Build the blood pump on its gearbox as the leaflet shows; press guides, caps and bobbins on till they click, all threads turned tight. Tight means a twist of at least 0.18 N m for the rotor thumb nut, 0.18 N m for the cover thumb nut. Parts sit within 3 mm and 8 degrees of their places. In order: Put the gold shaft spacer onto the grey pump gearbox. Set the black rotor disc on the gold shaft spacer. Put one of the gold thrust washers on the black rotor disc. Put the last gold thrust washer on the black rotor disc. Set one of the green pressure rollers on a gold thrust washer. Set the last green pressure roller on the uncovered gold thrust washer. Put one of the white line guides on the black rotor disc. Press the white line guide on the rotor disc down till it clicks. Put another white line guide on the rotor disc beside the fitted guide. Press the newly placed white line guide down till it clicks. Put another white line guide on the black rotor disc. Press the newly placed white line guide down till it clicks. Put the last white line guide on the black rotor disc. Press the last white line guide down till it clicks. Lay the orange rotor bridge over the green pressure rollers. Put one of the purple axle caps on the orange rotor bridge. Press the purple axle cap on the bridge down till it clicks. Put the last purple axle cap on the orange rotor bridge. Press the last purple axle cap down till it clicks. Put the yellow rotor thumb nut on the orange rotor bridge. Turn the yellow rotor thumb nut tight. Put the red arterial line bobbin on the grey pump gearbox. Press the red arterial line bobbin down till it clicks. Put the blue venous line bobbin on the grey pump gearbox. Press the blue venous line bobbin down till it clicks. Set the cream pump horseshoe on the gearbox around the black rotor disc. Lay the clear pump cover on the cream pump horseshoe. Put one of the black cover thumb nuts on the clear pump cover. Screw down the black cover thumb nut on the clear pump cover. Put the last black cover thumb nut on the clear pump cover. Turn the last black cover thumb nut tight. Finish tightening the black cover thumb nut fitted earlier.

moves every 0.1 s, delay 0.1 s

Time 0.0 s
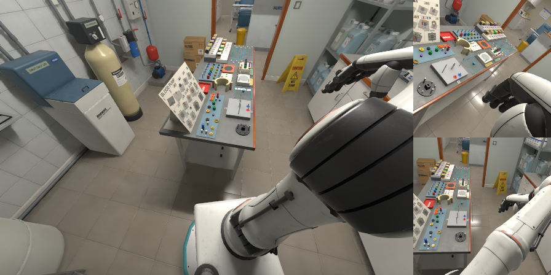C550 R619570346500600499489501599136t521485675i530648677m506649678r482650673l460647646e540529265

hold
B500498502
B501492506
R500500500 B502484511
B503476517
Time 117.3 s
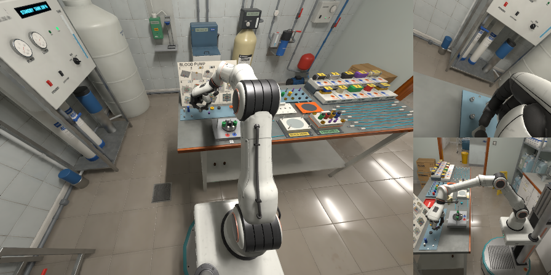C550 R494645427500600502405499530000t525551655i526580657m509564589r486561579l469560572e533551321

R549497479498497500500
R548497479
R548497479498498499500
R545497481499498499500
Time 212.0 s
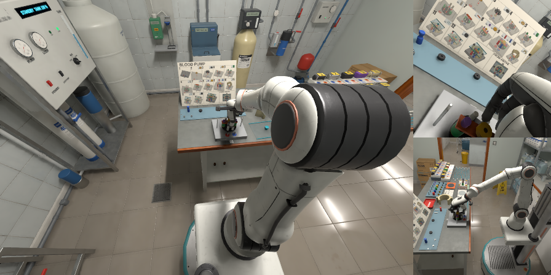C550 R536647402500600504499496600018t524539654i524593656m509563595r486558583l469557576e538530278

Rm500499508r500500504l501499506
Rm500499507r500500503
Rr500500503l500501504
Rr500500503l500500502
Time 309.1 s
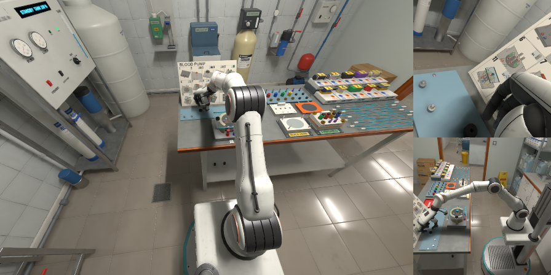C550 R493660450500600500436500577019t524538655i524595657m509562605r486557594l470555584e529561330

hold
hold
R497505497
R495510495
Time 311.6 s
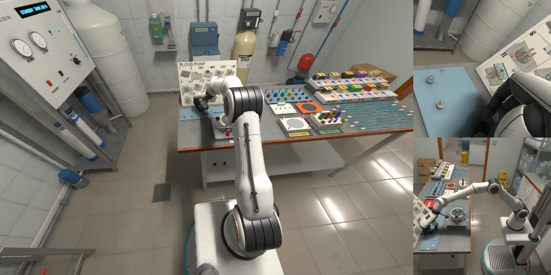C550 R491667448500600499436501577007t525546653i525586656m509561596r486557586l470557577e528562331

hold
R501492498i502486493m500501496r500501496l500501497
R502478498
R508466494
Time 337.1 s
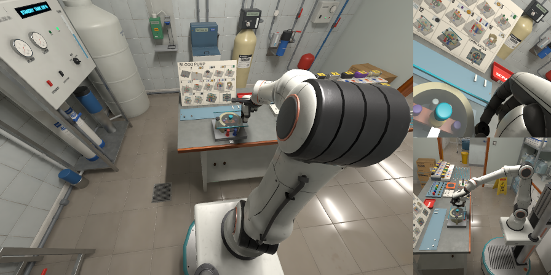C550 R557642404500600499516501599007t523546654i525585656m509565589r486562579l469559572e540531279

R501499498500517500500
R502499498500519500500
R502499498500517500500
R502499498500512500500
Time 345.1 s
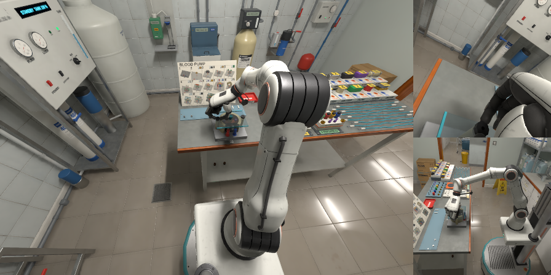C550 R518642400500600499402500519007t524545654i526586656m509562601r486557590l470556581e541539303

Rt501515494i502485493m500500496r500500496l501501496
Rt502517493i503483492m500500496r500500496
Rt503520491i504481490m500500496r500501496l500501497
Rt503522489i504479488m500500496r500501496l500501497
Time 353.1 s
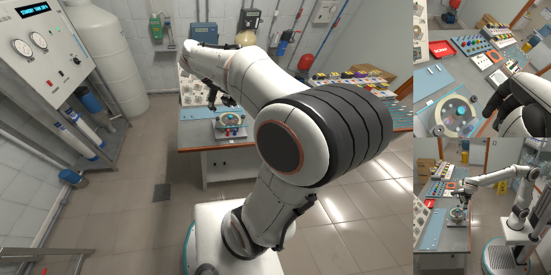C550 R520608387502600499591499541038t522526666i521607667m509562606r486557594l470555585e532530274

hold
hold
hold
hold
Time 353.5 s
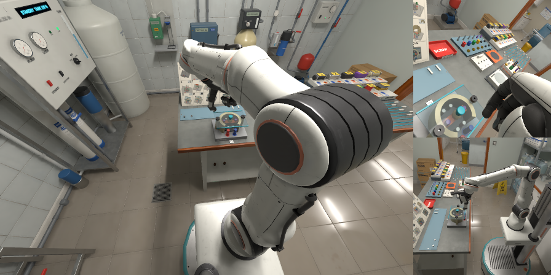C550 R520608387502600499591499541038t522526666i521607667m509562606r486557594l470555585e532530275

done
